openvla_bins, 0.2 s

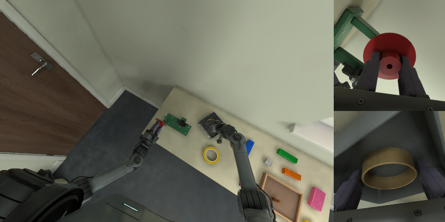R 334 98 939, -7 -11 99, -99 14 -6, 88. L -51 91 854, 53 -78 32, -45 -58 -68, 33. Base. Camera 931, 0 -37 -93

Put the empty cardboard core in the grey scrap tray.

128 125 120 128 128 128 255 128 128 128 128 128 128 57 128 128 128
